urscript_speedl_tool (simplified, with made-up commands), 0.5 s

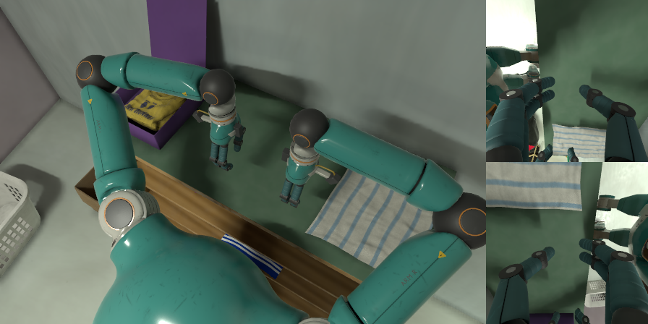R 84 785 439, -3 100 2, -51 0 -86, 37, tips 0 -28 146, 12 26 147, -12 27 147. L -74 784 542, 4 100 -2, 51 0 86, 37, tips 0 28 145, 12 -26 146, -12 -27 147. Base. Camera 1758, -5 83 55, 100 6 0

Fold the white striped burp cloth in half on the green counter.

right: speedl(in_tool([0.000, 0.000, 0.000, 0.00, 0.00, 0.00]), a=5)
right: rq_move(180)
right: set_thumb([0.000, 0.000, 0.000])
right: set_index([0.000, 0.000, 0.000])
right: set_middle([0.000, 0.000, 0.000])
left: speedl(in_tool([0.000, 0.000, 0.000, 0.00, 0.00, 0.00]), a=5)
left: rq_move(180)
left: set_thumb([0.000, 0.000, 0.000])
left: set_index([0.000, 0.000, 0.000])
left: set_middle([0.000, 0.000, 0.000])
set_base([0.001, -0.165, -0.023])
